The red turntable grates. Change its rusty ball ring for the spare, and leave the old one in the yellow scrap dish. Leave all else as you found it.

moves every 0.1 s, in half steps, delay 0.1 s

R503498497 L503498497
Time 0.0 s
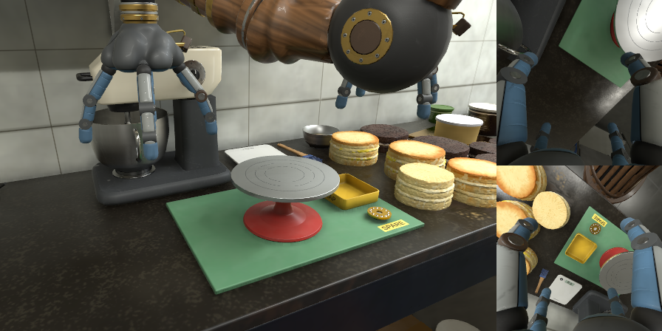C522 R576536439500600500403500474195t500390679i609500679m500609679r391500679e603472338 L458544403500600500597500526195t500610679i610500679m500390679r390500679e537501340

B499504500
B497514500
B495525500
B494531500
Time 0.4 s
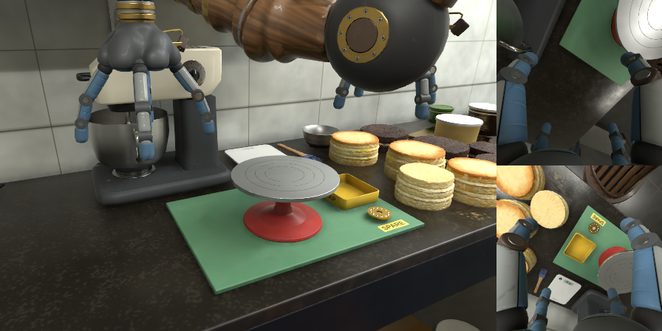C522 R572536437500600500403500474195t500390679i609500679m500609679r391500679e598472335 L454544401500600500597500526195t500610679i610500679m500390679r390500679e532501337

B495530500
B496522500
hold
hold
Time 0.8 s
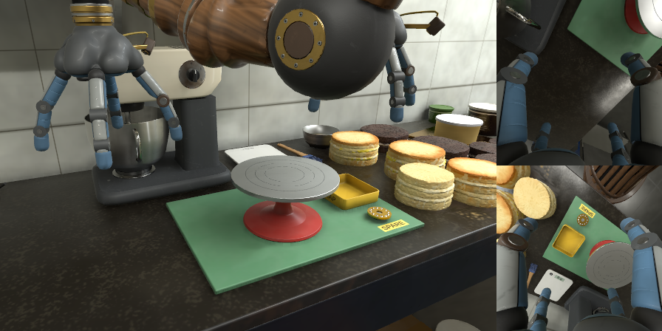C522 R560536431501600500403501474195t500390679i609500679m500609679r391500679e589472331 L442545395501600500596499526195t500610679i610500679m500390679r390500679e523501333

L520488507
hold
hold
hold
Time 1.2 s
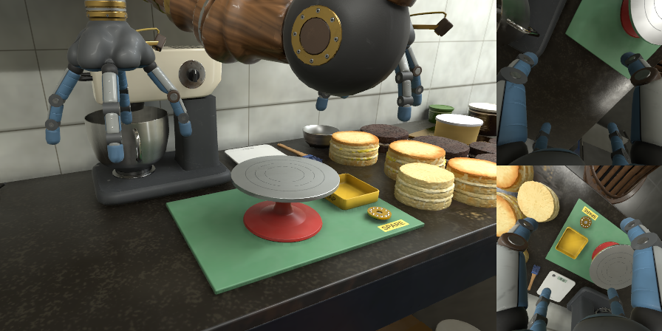C522 R565536433500600500403500474195t500390679i609500679m500609679r391500679e590472332 L446543397500600500597500526195t500610679i610500679m500390679r390500679e524501334

hold
hold
hold
hold
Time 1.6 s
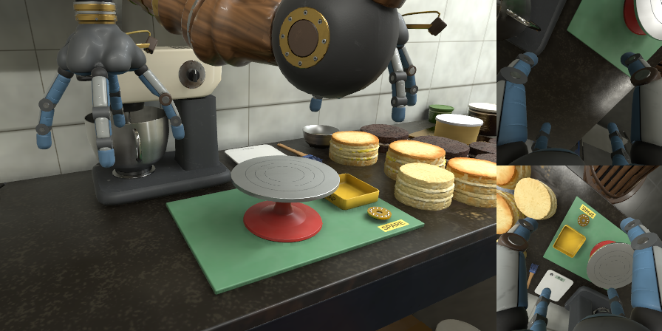C522 R562536432501600500403501474195t500390679i609500679m500609679r391500679e590472331 L444544396500600500597500526195t500610679i610500679m500390679r390500679e523501333

R506498500 L506496500
Lt500505497i505500497m500495497r495500497
R499498496 L499498496t500515491i515500492m500485492r485500492
Lt500522485i523500487m500477487r477500487
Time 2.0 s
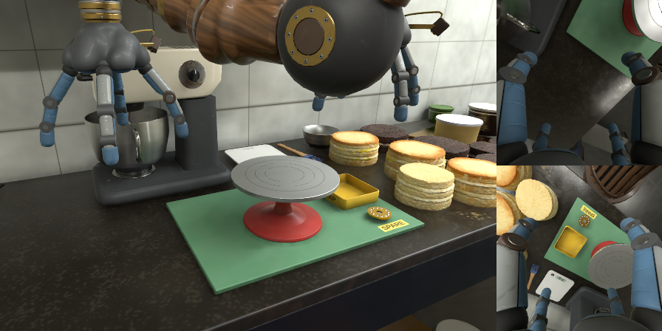C522 R563536432500600500403500474195t500390679i609500679m500609679r391500679e590472331 L444544397500600500597500526195t500616675i615500676m500385676r385500676e523501334

Lt500519485i523500486m500477486r477500486
Lt500512490
Lt500506494
hold
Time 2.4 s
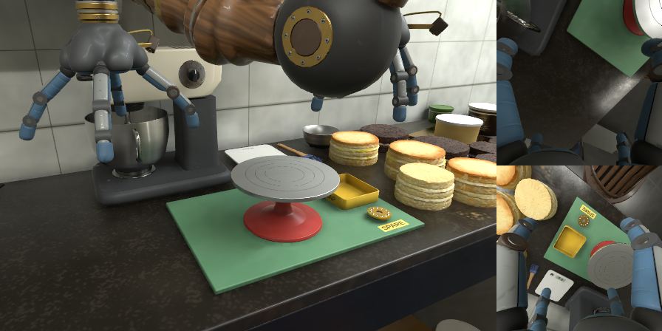C522 R562536432500600500403500474195t500390679i609500679m500609679r391500679e590472331 L444544396500600500597500526195t500636660i637500663m500363663r363500663e523501334

Li501500499m500499499r499500499
R503500497t500503500i497500500m500497500r503500500 L504498499t500498502
R509504495500504500500t500509500i491500500m500491500r509500500 L514500501t500495504i496500502m500504502r504500502
R517508492500508500500t500512500i488500500m500488500r512500500 L529500506t500498502i498500501m500502501r502500501
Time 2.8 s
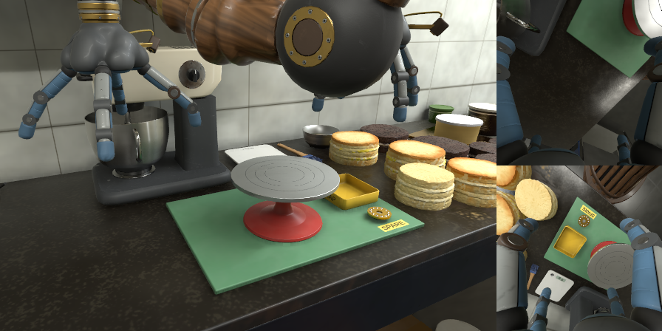C522 R563536432500600500403500475190t500395679i605500679m500605679r395500679e590472331 L445544397500600500597500526195t500635661i637500662m500363662r363500662e524501333

R530518489500514500500t500510500i489500500m500489500r511500500 L553500511t500497501i495500503m500505503r505500503
R542528484500520500500t500507500i489500500m500489500r511500500 L576502515t500501500i500500499m500500499r500500499
R550536481501526501500t500505500i489500500m500489500r511500500 L595506519t500501499i501500499m500499499r499500499
R556540479501530501500t500505500i489500500m500489500r511500500e514514477 L605508524
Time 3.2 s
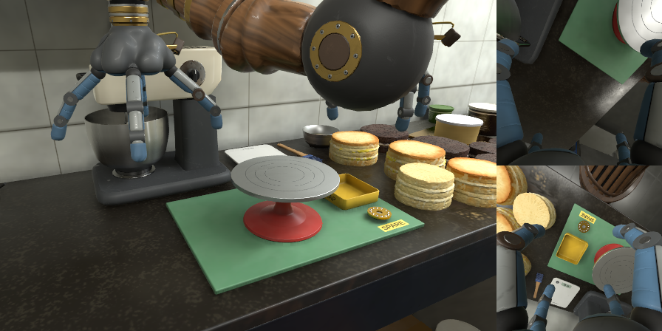C522 R571542429500600500401500490164t500407679i590500679m500590679r410500679e593476327 L460545400500600500597500526195t500634661i635500663m500365663r365500663e532505330

R556542476500530500500t500506500i489500500m500489500r511500500e511510479 L609508525
R553540479499528499500t500508500i489500500m500489500r511500500 L608508524
R555540480499528499500t500508500i489500500m500489500r511500500 L608510524
R553540479500528500500t500509500i489500500m500489500r511500500 L609510525
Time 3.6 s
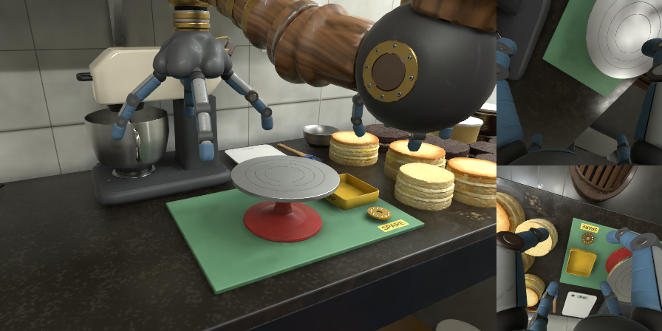C522 R583552425500600500401500512141t500416679i576500679m500576679r424500679e597479321 L484548406499600500596501526195t500634661i636500663m500364663r364500663e542508325

R549536480500526500500t500509500i489500500m500489500r511500500 L609508525
R543530482500522500500t500509500i488500500m500488500r512500500 L609508525
R532520487500516500500t500509500i488500500m500488500r512500500 L609510525
R517512492500510500500t500509500i488500500m500488500r512500500 L602516523
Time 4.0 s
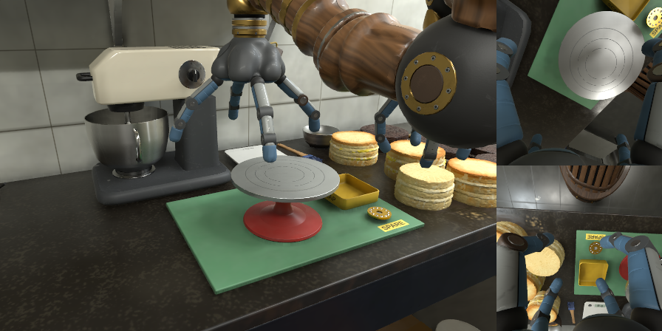C522 R591558421499600500404499529115t500427679i562500679m500562679r438500679e600481317 L507550412499600500596501526195t500634661i636500663m500364663r364500663e549510321

R509506498t500511500i487500500m500487500r513500500 L580532517
R504500499t500512500i487500500m500487500r513500500 L555546510
Rt500512500i489500500m500489500r511500500 L529540506
Rt500513500m500494500 L510526502
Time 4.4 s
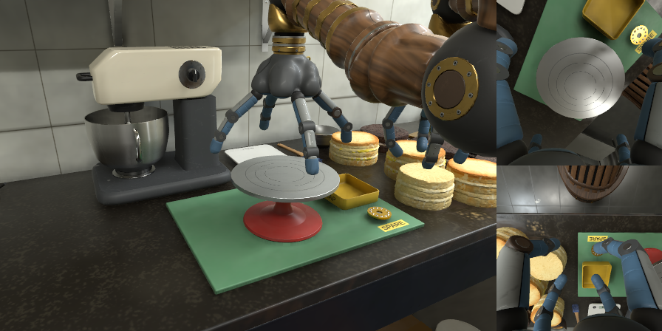C522 R592559421500600500405500531086t500442679i547500679m500547679r453500679e600481317 L520558415500600499596500526195t500634661i636500663m500364663r364500663e553510319

Rt500513499m500496499 L503512497
Rt500504499i493500498m500493498r507500498
Rt500512495i479500492m500479492r521500492 L503498497501500501500
Rt500504500i501500500m500501500r499500500
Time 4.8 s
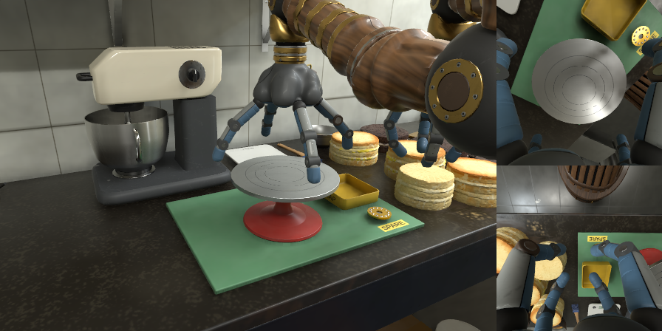C522 R592559421500600500405500531063t500454677i537500677m500537677r463500677e600481317 L520560415500600500597500526195t500634661i636500663m500364663r364500663e553510318

Rt500507499i495500498m500495498r505500498
Rt500498503i511500504m500511504r489500504 L501498499
hold
R502498496
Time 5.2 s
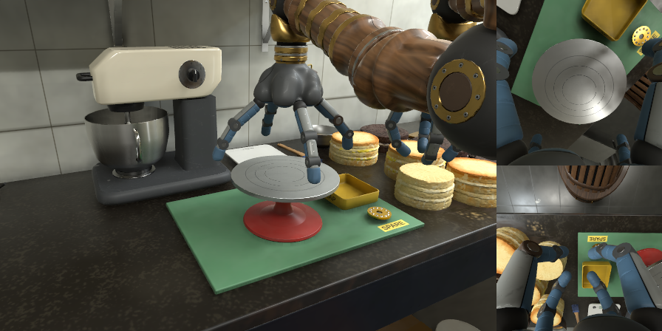C522 R592559421500600500405500531064t500457679i541500678m500541678r459500678e600481317 L520560415500600500597500526195t500634661i636500663m500364663r364500663e553511318

Rt500499500 L502496496
hold
Ri501500500
hold
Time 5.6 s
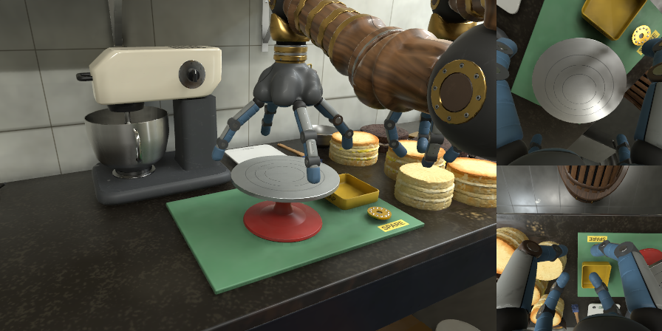C522 R592559421500600500405500531067t500456679i544500679m500543679r457500679e600481317 L520560415500600500597500526195t500634661i636500663m500364663r364500663e553511318

Li499500500m500501500r501500500
L503502500t500495505i494500503m500506503r506500503
L503510500
L503522500i496500502m500504502r504500502
L503534500t500499500i497500502m500503502r503500502
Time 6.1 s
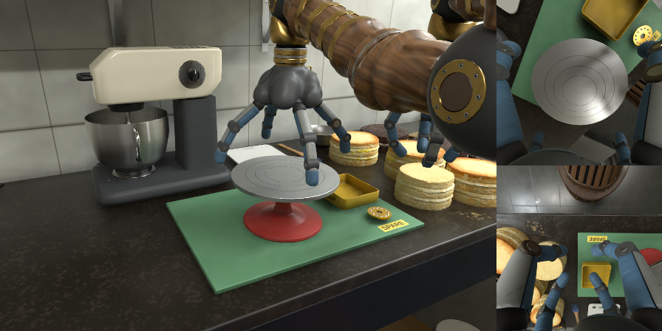C522 R592559421500600500405500531067t500456679i544500679m500543679r457500679e600481317 L520563415500600500597500526195t500630665i630500666m500370666r370500666e553511318

L503542500t500493503i488500506m500512506r512500506
L503544497t500498501i496500502m500504502r504500502
L503536497t500495503i491500504m500509504r509500504
L503522500t500503499i506500497m500494497r494500497
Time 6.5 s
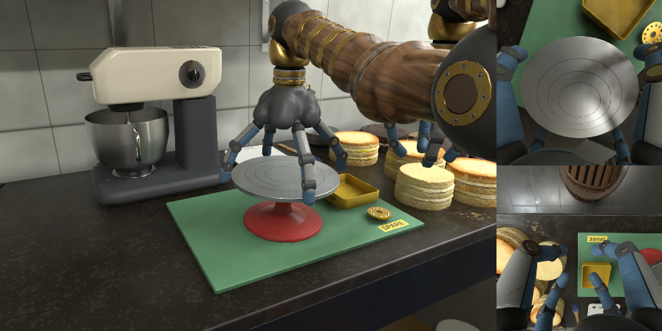C522 R592559421500600500405500531067t500456679i544500679m500543679r457500679e600481317 L520572415500600500597500526195t500626667i622500669m500377669r377500669e554511317

L503510500
hold
hold
Lt500496504i496500503m500504503r504500503
Lt500490508i490500507m500510507r510500507
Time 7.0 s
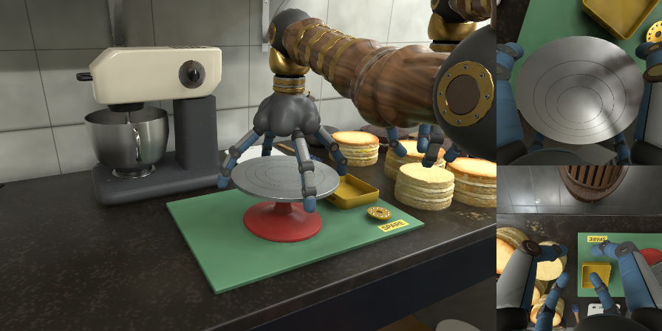C522 R592559421500600500405500531067t500456679i544500679m500543679r457500679e600481317 L520574416500600500597500526195t500629666i628500667m500372667r372500667e554511317

Lt500487509i487500509m500513509r513500509
Lt500488507i488500508m500512508r512500508
Lt500501499i499500500m500501500r502500501
Lt500494501i488500504m500513504r514500505
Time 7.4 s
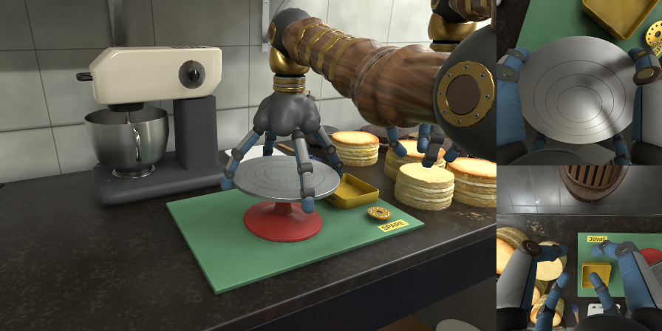C522 R592559421500600500405500531067t500456679i544500679m500543679r457500679e600481317 L520573416500600500597500526195t500619674i620500674m500379673r378500673e554511317

Lt500486504i475500508m500526508r527500508
Lt500479507i466500510m500534510r535500510
hold
Li468500509m499531509
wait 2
L503490497
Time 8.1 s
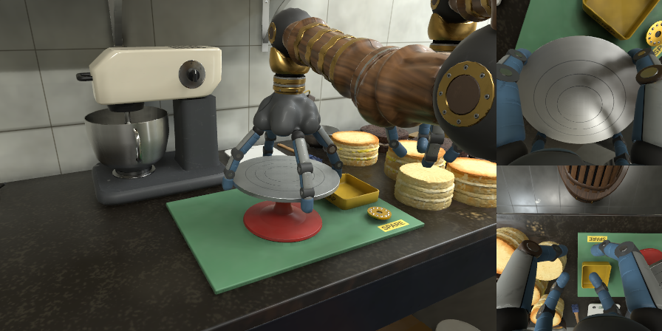C522 R592559421500600500405500531067t500456679i544500679m500543679r457500679e600481317 L520573416499600500597501526195t500617673i617500673m500383673r381500673e554511317

L503480497
L501460499
L500444497
R494498497e491492505 L492432491
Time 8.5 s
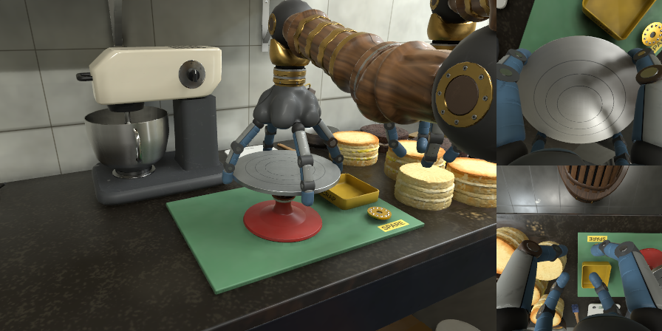C522 R592559421500600500405500531067t500456679i544500679m500543679r457500679e600481317 L520567415499600500597500526195t500618673i617500674m500383673r381500673e554511317

R480498496 L478434482
R458498495 L452456465
R438498494 L429482448
R420498492 L419494441
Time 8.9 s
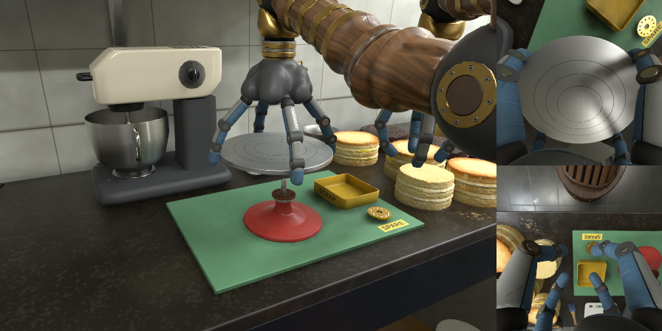C522 R583559420500600500405500531067t500456679i544500679m500543679r457500679e597478317 L510558408500600500597500526195t500618673i617500674m500383673r381500673e553511315

R407496490e471472510 L419494438
R401496490e467468514 L421496440t500480506i469501509m498531509r533501510
R399496489e469468520 L421496440
R400498491e472470523 L422494441
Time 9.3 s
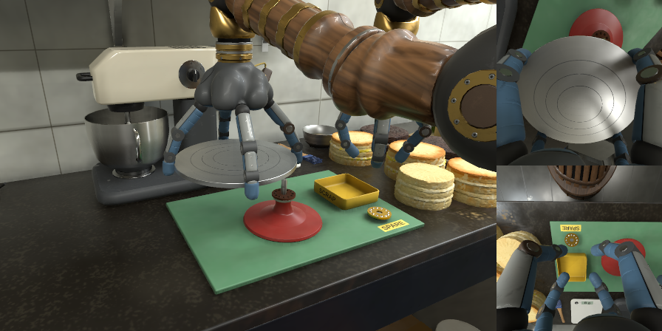C522 R561559418500600500405500531067t500456679i544500679m500543679r457500679e591472320 L491558395500600501597500526195t500618673i617500674m500383673r381500673e552511312

R400496491e473472527 L422492441
R401496490e474472531 L421494442
R400496491e474470537 L424494442
R400500491e474470543 L435494449
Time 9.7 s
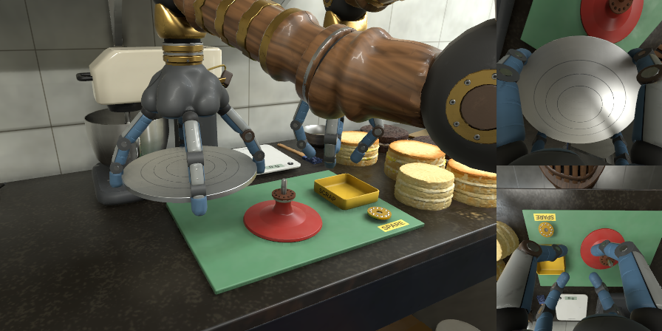C522 R535559417501600500405501531068t500456679i544500679m500543679r457500679e585465326 L472558381500600500597500526195t500618673i617500674m500383673r381500673e549511313

R407504493e478472550 L447494459
R431522492e488484549 L465494473
R456538494 L481494482
R482538498 L495494491
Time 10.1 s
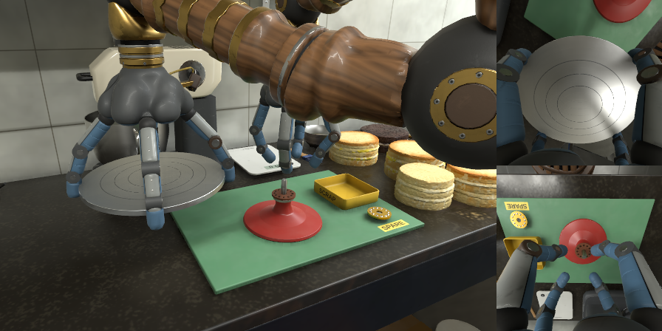C522 R521565415501600500405501530068t500456679i544500679m500543679r457500679e582462336 L464558375500600500597500526195t500618673i617500674m500383673r381500673e546511314

R497524497
R504512496 Li470501509m497530509r533502510
R504504496 L503494497
hold
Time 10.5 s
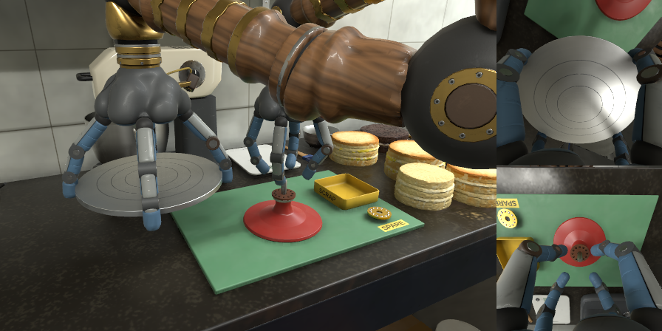C522 R521567415500600500405500531068t500456679i544500679m500543679r457500679e583463337 L464558376500600500597500526195t500618673i617500674m500383674r381501673e546510314

hold
R503508497t500503500i496500500m500497500r503500500
R503522497t500502499i496500499m500497499r504500499
R503540497t500506498i491500497m500492497r509500497
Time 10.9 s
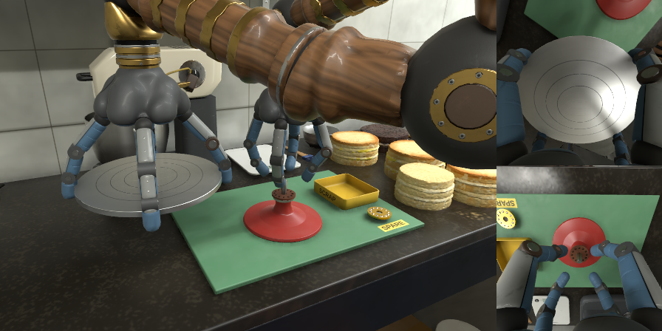C522 R520571415500600500405500530063t500458678i541500679m500541678r460500679e583464339 L464558376500600500597500526195t500618673i617500674m500383674r381501673e546510314

R503550497t500501500i499500500m500499500r501500500
R504542496t500503500i495500499m500496499r504500499 Lt500479507r533501510
R504528499t500499501i502500501m500502501r497500501
R503512497t500501500i497500500m500498500r503500500
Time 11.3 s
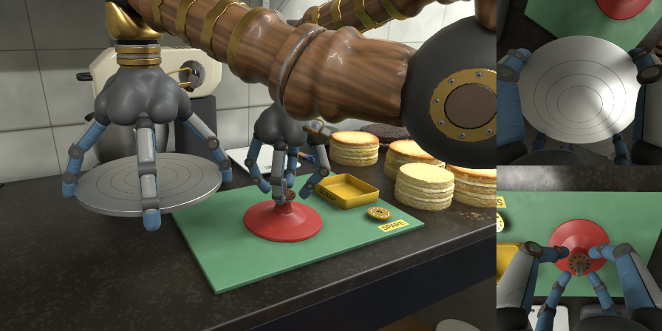C522 R521579415500600500405500530057t500461678i537500678m500538678r463500678e586466344 L464558376500600500597500526195t500618673i617500674m500383673r381501673e546510314

Rt500499501i503500501m500502501r497500501
Rr498500501
Rt500502501i499500501m500499501r501500501
Rt500505500i496500500m500493501r504500500 Lt499479507i471502509
